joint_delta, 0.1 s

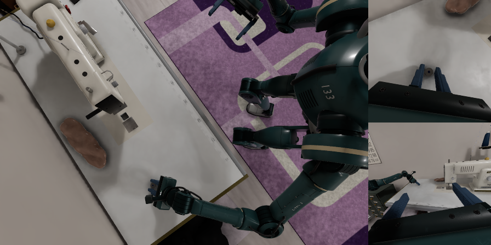R joints 12 22 13 133 -95 72 -32, 416 -147 261, 51 85 -7, 86 -51 10, 110. L joints 27 52 -18 85 -127 63 3, 576 442 19, 60 -4 -80, -7 -100 0, 26. Torso joints 297. Camera 483 291 960, 1 -13 -99, -98 -17 1

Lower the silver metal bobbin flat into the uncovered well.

L500500500500500501500489
